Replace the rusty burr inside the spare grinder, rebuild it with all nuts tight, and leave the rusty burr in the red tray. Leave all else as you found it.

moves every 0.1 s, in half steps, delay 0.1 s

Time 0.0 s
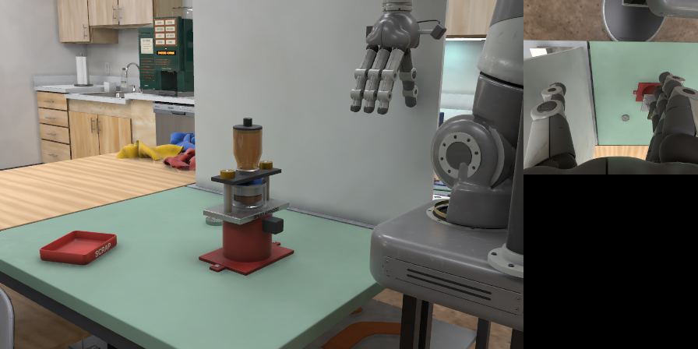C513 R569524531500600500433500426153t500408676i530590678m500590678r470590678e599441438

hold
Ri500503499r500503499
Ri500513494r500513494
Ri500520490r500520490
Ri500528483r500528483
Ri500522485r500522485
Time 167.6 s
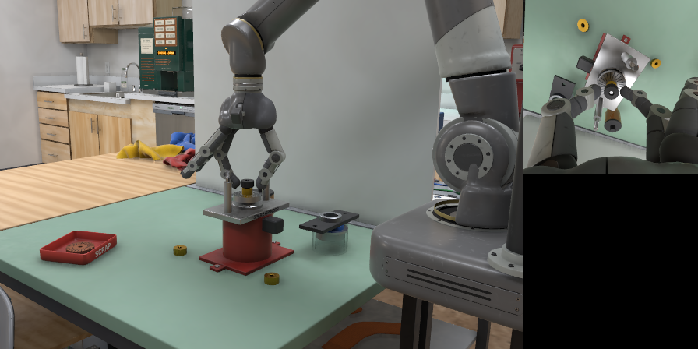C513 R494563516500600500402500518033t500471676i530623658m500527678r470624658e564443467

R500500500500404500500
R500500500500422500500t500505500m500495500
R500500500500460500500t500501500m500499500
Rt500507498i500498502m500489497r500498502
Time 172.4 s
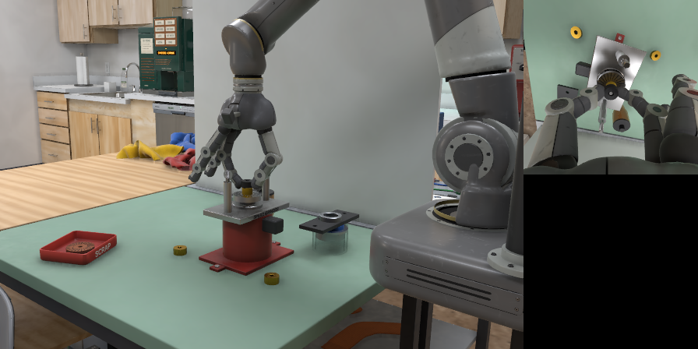C513 R494563515500600500414500552018t500478675i530608670m500520678r470605672e564443467

R503498501499598498500r500496502
R503498501500598500500t500512496m500479492
R504500500500598500500t500504499i500501500m500493498r500501500
R504500498500598500500t500499500i500501499m500501500r500503499
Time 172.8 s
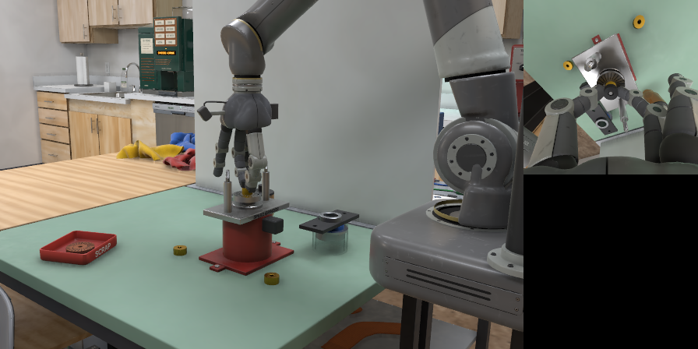C513 R494563516500600500472500596019t500478675i530603673m500520678r470599675e563443466

R504500498500570500500t500498500m500502500r500502499
Rt500497500i500501499m500503500
R502500499498478501500t500496499m500503499
R500500500500434500500i500507496
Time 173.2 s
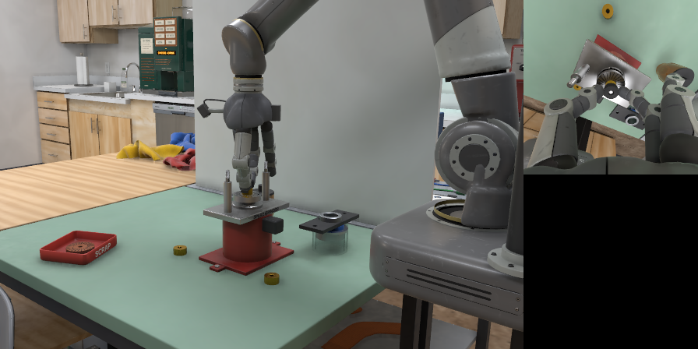C513 R494563516500600501521499598025t500475675i530600675m500523678r470601674e563443465

R500500500500410500500t500499500i500504497
R500498500499404498500t500499500i500512492m500502500r500511493
R500498500499404498500t500499501i500515489r500517488
R500500500500404500500t500498501i500515489m500502501r500518487
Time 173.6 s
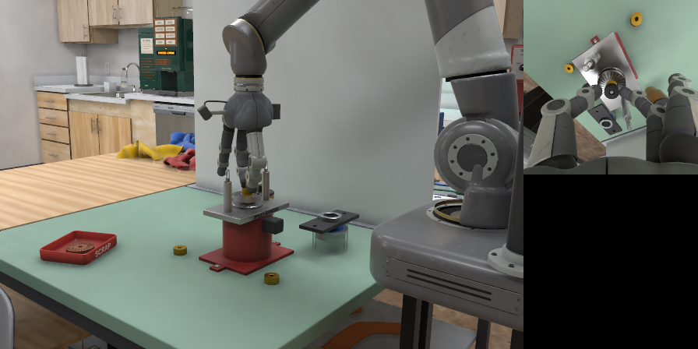C513 R494563515500600500462500592029t500473675i530605672m500525677r470603673e563443466

R500500500500404500500i500510492r500513490
R500500500500404500500i500508493r500508494
R500500500500406500500r500504496
R501500502500406500500t500504500m500495500r500502498
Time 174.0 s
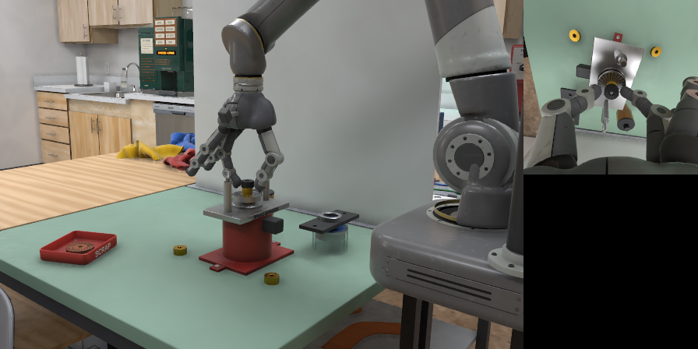C513 R494563515500600500409500542033t500471676i530621660m500527678r470622659e564443467

R500500500500404500500t500505500i500502498
R500500500500404500500t500505500i500501499m500494500
R500500500500430500500t500505500m500495500
R500500500500470500500t500504499i500499501m500493498r500499501
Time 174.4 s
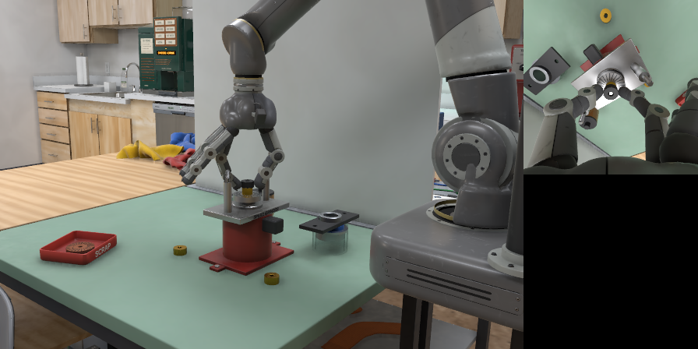C513 R494563515500600500404500470025t500475676i530624657m500523678r470624657e565443468

Rt500513495i500495505m500479491r500494505
Rt500521491i500493506m500467484r500493506
Rt500519492i500493506m500470486r500492506
R501498502500526500500t500519492i500492506r500492506
